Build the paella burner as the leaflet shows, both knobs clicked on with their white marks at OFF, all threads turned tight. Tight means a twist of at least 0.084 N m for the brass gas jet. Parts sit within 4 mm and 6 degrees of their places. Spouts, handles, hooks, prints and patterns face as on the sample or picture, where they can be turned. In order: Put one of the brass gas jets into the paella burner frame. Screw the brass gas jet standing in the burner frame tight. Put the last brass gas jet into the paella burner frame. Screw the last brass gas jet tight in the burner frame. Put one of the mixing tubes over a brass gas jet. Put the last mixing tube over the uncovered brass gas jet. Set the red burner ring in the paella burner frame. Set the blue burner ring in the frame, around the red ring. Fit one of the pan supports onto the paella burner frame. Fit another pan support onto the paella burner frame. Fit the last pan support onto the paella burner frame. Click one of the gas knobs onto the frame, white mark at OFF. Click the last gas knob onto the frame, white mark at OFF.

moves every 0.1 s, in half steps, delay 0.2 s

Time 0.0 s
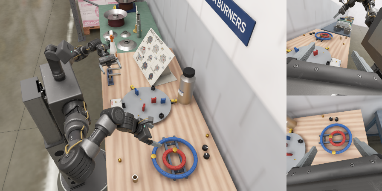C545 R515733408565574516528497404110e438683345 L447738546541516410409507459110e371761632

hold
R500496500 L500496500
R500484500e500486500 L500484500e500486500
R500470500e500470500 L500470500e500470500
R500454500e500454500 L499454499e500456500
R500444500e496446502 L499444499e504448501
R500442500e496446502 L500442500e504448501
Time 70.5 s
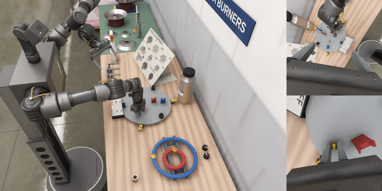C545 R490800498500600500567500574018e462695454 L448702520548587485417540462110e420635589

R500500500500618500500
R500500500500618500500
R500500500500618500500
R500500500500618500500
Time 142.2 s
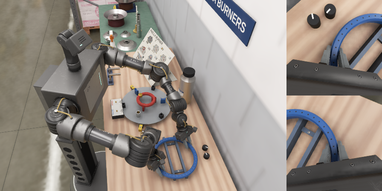C545 R525804391538587467435500424022e493703369 L570803436532587462424500435022e524715512

R489442512500492500500 L478442523500492500500
R483432517500488500500 L466430536500490500500
R479424525500484500500e506428508 L456424546500486500500e514448563
R475422532500482500500e509412522 L448422555500484500500e513446565
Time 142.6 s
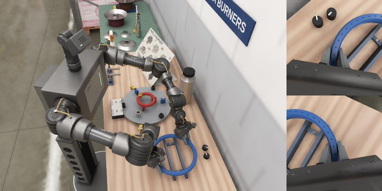C545 R524795393539587469438499421022e493698368 L567795439534587463426500432022e526711517

R471422536500482500500e506412528 L439424561499484501500e509444563
R468426539500480500500e502412532 L437426564500484500500e504450556
R467428540501480501500e499412535 L434428564500484500500e504450548
R467434540501480501500e495420534 L431432564500484500500
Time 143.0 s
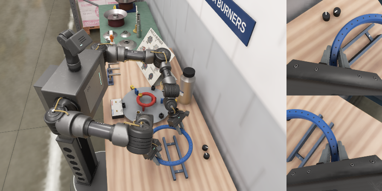C545 R520781399542586473448499415022e495683371 L557781449538587467435500424022e528701529

R466442539501482501500e495442528 L434440561500484500500
R471452536500484500500e495448528 L443450554500488500500
R475466529501488501500e494454533 L454464542500490500500
R484480520501490501500e494462527 L468480530501494501500e497468506
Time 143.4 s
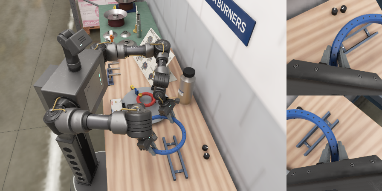C545 R514768407546586479458499409022e495668379 L544768461542586472445500416022e528691537

R490490513e496474518 L481490520e499474504
L490496510500500500500
hold
hold
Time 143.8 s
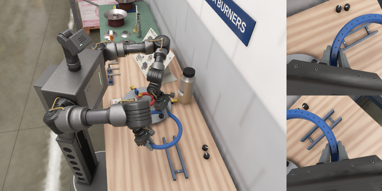C545 R511764411547587481463500407022e494661385 L538764467543587474449499414022e528685538

hold
hold
R497498500 B500500506
B500500517
L500498503 B500500529
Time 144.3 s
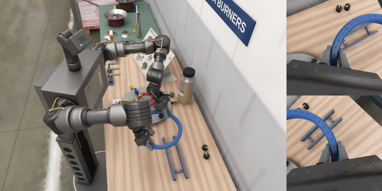C545 R511765411547586482463500407022e494660385 L538765467543587474449499414022e528685538

R500498503499498501500 B500500540
L500498508 B500500551
R499498504 B500500560
B500500566
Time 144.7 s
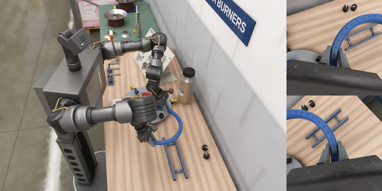C545 R515765419548587485471500404022e500660392 L538765477545587478456499410022e522685548

B500500572
B500500576
L497498503 B500500578
B500500578
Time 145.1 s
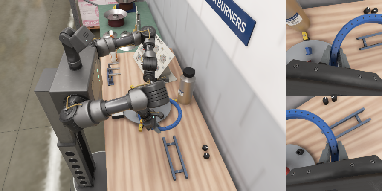C545 R523764443550587495490500400022e513660413 L534765504548587487475499403022e505685570

B500500576
B500500572
B500500568
B500500560
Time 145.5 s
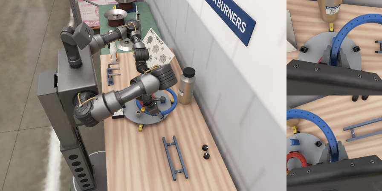C545 R526764471550587506513500401022e523660440 L522765534550587498498499400022e478685591

L499498499 B500500550
B500500541
B500500531
L500496497 B500500518
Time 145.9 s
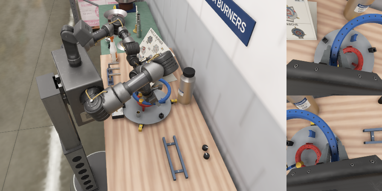C545 R523764494548587515531499405022e526660463 L508765555550587507516499401022e455685603

R501500493 L501496496
R501500493500500500500
hold
hold
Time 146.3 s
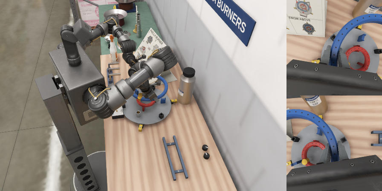C545 R521764501547587518537500407022e527660471 L503765561549587511522499403022e446685606

hold
R497500500500500500500 L497502500500500500500
R496512499 L496512499
R494526494 L491526495
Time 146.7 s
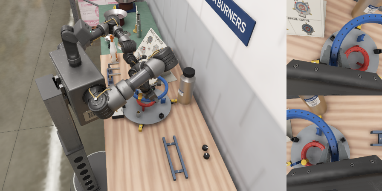C545 R522765501547586518537500407022e527660471 L503765560549586511522500402022e447685606

R490548493500498500500 L486550492500498500500
R487568490500496500500 L480568489
R484580490 L477582489500496500500
R486580492500496500500 L478580488
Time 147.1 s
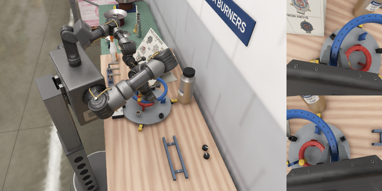C545 R521769500547586519537500407022e527665473 L502769559549586511522500403022e447689605

R488562492 L484564490500498500500
R493542493 L488542492500498500500
R496520496 L493520496
hold
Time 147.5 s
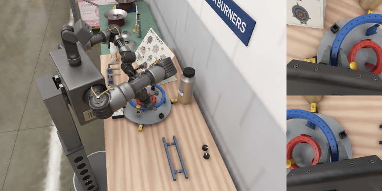C545 R518785499546586520540500408022e528681476 L498785558549586512525499403022e448702604

hold
hold
R499500499 L500500500
R499502499e496494504 L500502500
R499506499499500501500e499498501 L500504500499500501500
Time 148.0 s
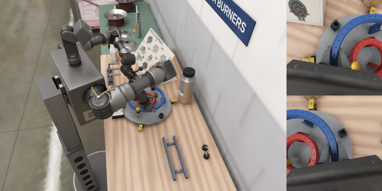C545 R518787498546586520540500408022e528684476 L498788557549586512525499403022e447704604

R500508500 L500508500500500503500
R499514499 L500512500
R499516499500500500500 L501516499
R499516499 L500516500
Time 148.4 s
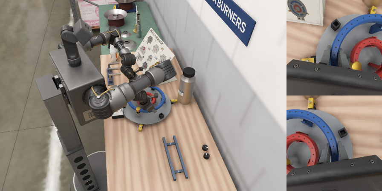C545 R518789498546587520540500408022e528684477 L498789557548587512525499403022e447705604

R499514499 L500514500
R499512501500500500500 L500510500
R500508500 L500506500500500500500
L499502499
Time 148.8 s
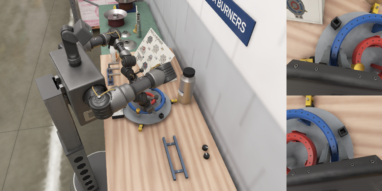C545 R518792498545587520539500408022e529687476 L498792557548587512525499403022e446708604

hold
hold
hold
R499500499499500501514 L500500500499502501518
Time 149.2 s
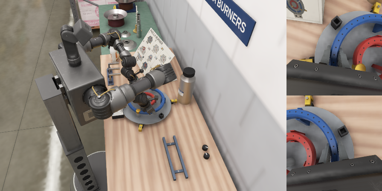C545 R518793498545587520539500408022e529688476 L498793557548587512525500403022e446709604

hold
hold
hold
hold
hold
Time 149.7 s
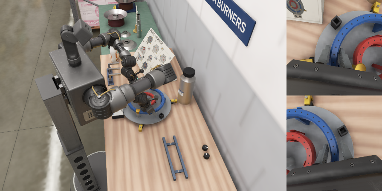C545 R518793498545587519539500408036e529688476 L498793557548587511524499403038e446709604

R497494500 L497496500
R494482497 L493488499e506482500
R493464496500498500500 L487472499e507470498
R493444496500496500500 L477456501501500501500
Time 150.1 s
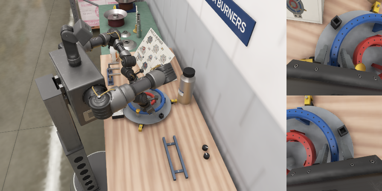C545 R517793498545587519539500408036e529688476 L498793557548587511524499403040e446708605

R511432500500488500500 L462448511500500506500
R541424509500476500500 L446448528497500511500
R571426515500468500500e569456355 L431454550498502517500
R588432520501464499500e569476329 L420464564496504521500
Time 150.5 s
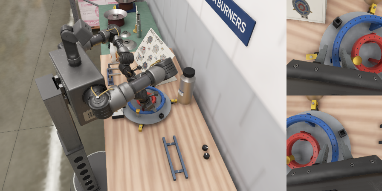C545 R518782498544587522545500410036e529679475 L492784559546588511524500403040e447701605

R588442520501466499500 L411474576496504524500
R570456517501472499500 L407482580496504524500
R540472513501482499500 L406486584496504524500
R516488507 L403490587494504524500
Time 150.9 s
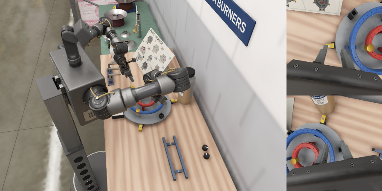C545 R535769501538587531563500423036e541672446 L477778571533594508522501402040e432692616

L406492587494502524500e385478537
R500500500 L407496586496502524500e395480527
L410498586496504524500
L409502584496504524500
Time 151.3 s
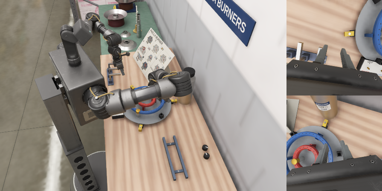C545 R538767503537587534568500426036e542671437 L458776588518598504520500402040e409688626

L413508580495504523500
L418516574495504523500e438488504
L434522561496502518500e460486501
L456522544499502513500e477496501
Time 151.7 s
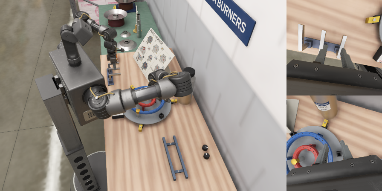C545 R538767502537587534567500426036e542671437 L441777604503600501517500401040e390687629

L475516523500502508500
hold
hold
hold
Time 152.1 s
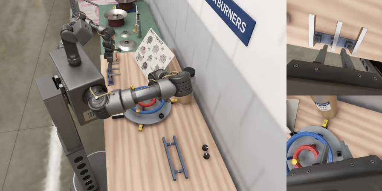C545 R538767503537587534567500426036e542671437 L432780612495600499515500401040e384686629

L500510500500498500500
L500520500
L499534499
L499540499
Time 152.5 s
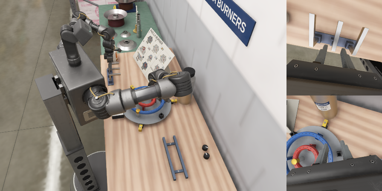C545 R538767503537587534567500426036e542671437 L432782612494600499516500401040e384686629

L500536497
L500524500
L499512499
L499504499
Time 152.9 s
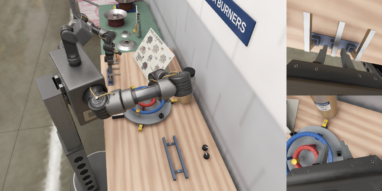C545 R538767503537587534567500426036e542671437 L432788612494600499516500401040e386690629

hold
hold
L500500500500500500460
hold
hold
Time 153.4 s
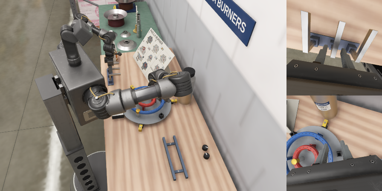C545 R538767503537587534567500426036e542671437 L432790612494600499516500401040e386691629

hold
hold
hold
R500500500 L500498500
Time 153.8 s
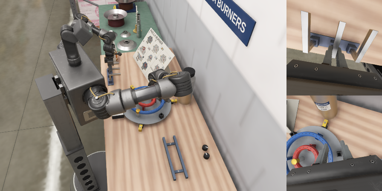C545 R538767503537587534567500426036e542671437 L432790612494600499516500401013e386691629

L500488500
L501476501
L506460503500502500500
L513448507500506500500
L529448513501518499500
L546454521503528497500
